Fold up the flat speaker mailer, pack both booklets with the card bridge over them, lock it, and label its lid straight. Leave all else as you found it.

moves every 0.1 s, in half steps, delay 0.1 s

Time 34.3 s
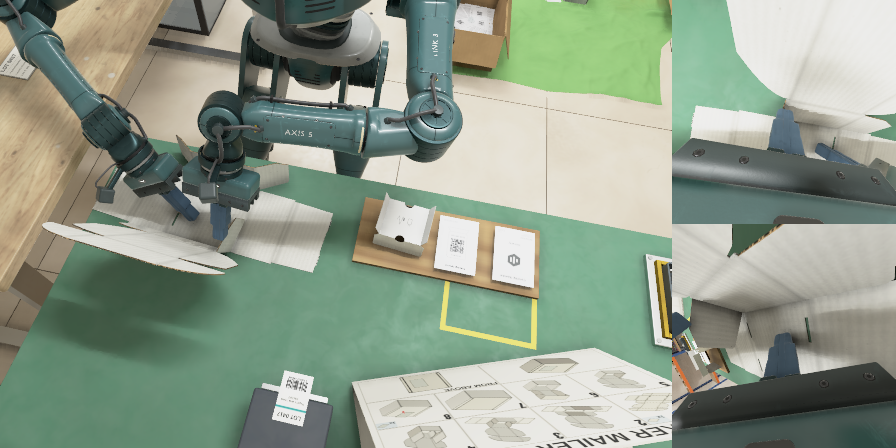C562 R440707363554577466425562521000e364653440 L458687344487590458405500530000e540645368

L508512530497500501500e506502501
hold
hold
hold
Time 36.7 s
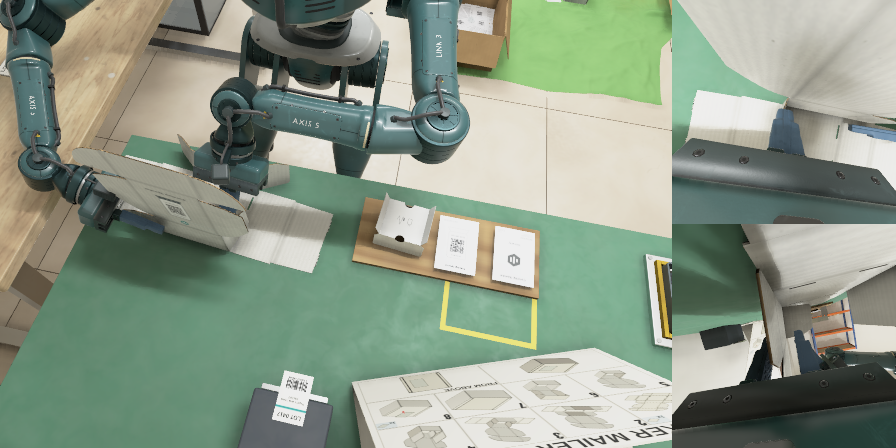C562 R433694354590534474527500596020e367658440 L460688350486588456405500530000e542645368

hold
hold
hold
hold
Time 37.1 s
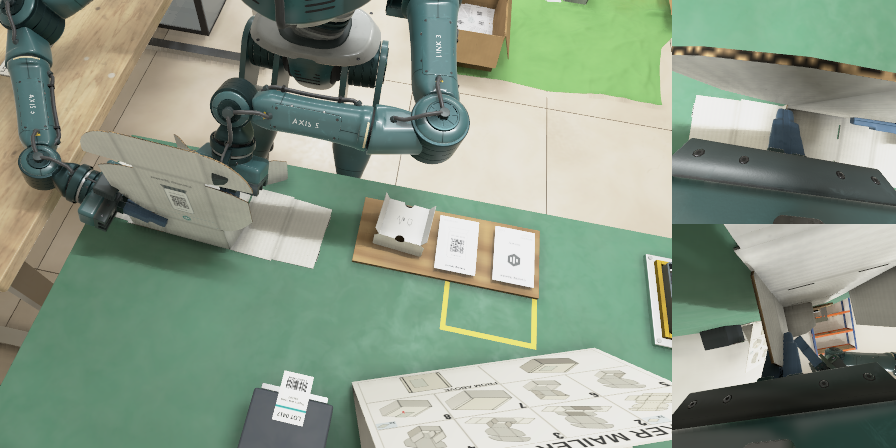C562 R433694354590534474527500596002e366658440 L460689350486589456405500530000e542645368

hold
L500482504
R500500496 L504464511
R498500479 L513462524512502503500
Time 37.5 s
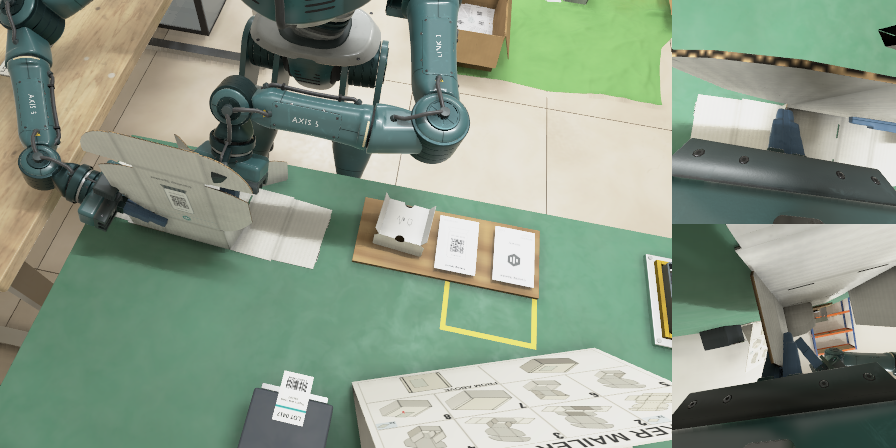C562 R433694354590534475527500596002e366658440 L460686351486589456405500530000e542645368

R494500460500502500500 L525474531526504505500
R490500440503506499500 L530484527534506507500
R489500429505506498500 L529490518534506507500
R495500421508506497500 L534496511534506507500
